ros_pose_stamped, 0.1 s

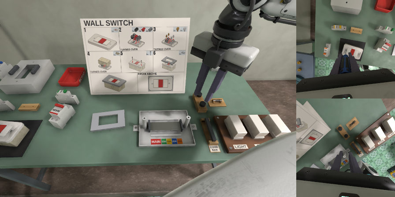R 340 -311 147, 0 0 -100, -95 -33 0, 26. L 573 348 147, 1 0 -100, -9 -100 0, 25. Base. Head -25 48. Camera 141 -33 456, 61 -28 -74, -42 -91 0
right_pose: {position: {x: 0.3398, y: -0.3112, z: 0.1467}, orientation: {x: -0.814, y: 0.581, z: 0.001, w: 0.002}}
right_gripper: {position: 0.0264}
left_pose: {position: {x: 0.5734, y: 0.3477, z: 0.1470}, orientation: {x: -0.999, y: 0.044, z: -0.003, w: 0.000}}
left_gripper: {position: 0.0247}
base: {forward: 0.0000, left: 0.0000, turn_left: 0.000}
head: {pan: -0.433, tilt: 0.839}

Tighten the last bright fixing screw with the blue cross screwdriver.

right_pose: {position: {x: 0.3402, y: -0.3109, z: 0.1466}, orientation: {x: -0.814, y: 0.581, z: 0.001, w: 0.001}}
left_pose: {position: {x: 0.5734, y: 0.3478, z: 0.1489}, orientation: {x: -0.999, y: 0.039, z: -0.002, w: -0.002}}
left_gripper: {position: 0.0000}
head: {pan: -0.432, tilt: 0.839}
